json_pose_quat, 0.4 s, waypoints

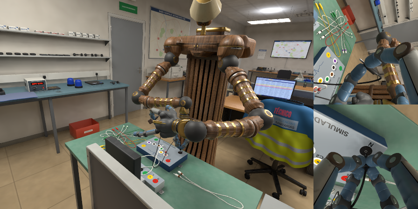R 429 165 94, 18 11 -98, 24 96 15, 5, tips 0 -13 177, 13 1 178, 0 12 178, -12 -1 178. L 669 137 335, -20 -96 -22, 40 -28 87, 5, tips 0 11 162, 114 0 178, -1 -13 163, -114 0 178. Base. Camera 1219 665 661, -70 -65 -30, -69 72 5
{"right": {"position": [0.429, 0.165, 0.094], "rotation": [0.081, 0.130, 0.986, 0.067], "gripper": 0.005, "thumb": [0.000, -0.013, 0.177], "index": [0.013, 0.001, 0.178], "middle": [0.000, 0.012, 0.178], "ring": [-0.012, -0.001, 0.178]}, "left": {"position": [0.669, 0.137, 0.335], "rotation": [0.592, 0.773, 0.100, -0.204], "gripper": 0.005, "thumb": [0.000, 0.011, 0.162], "index": [0.114, 0.000, 0.178], "middle": [-0.001, -0.013, 0.163], "ring": [-0.114, 0.000, 0.178]}, "base": [0.000, 0.000, 0.000]}

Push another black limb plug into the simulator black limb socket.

{"right": {"position": [0.429, 0.166, 0.084], "rotation": [0.063, 0.130, 0.988, 0.060], "gripper": 0.000, "thumb": [0.000, 0.009, 0.162], "index": [-0.020, -0.001, 0.153], "middle": [0.000, -0.021, 0.153], "ring": [0.021, 0.001, 0.154]}, "left": {"position": [0.668, 0.136, 0.334], "gripper": 0.000, "thumb": [0.000, 0.004, 0.156], "index": [0.115, 0.000, 0.177], "middle": [0.000, -0.004, 0.157], "ring": [-0.115, 0.000, 0.177]}}
